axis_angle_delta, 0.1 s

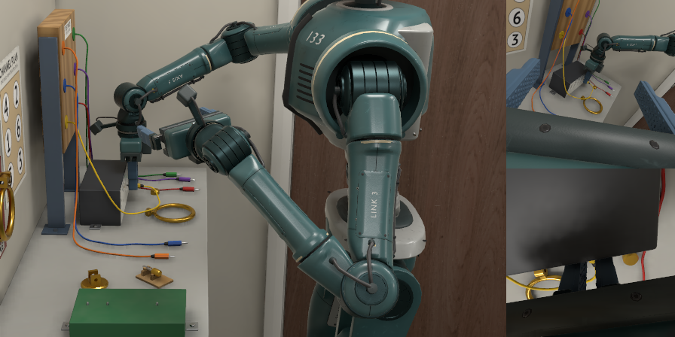R 476 -357 45, -2 0 -100, 2 -100 0, 11. L 363 84 329, 42 -90 -7, -89 -43 17, 110. Base. Camera 307 1507 763, -6 -94 -34, -100 5 4

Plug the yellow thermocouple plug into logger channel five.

right position: 1.1 0.1 0.5; rotation: 0.02 -1.00 -0.07 2.1; gripper: 0.0
left position: 0.1 0.0 0.0; rotation: -0.12 0.99 0.00 0.1
base: 0.0 0.0 0.0
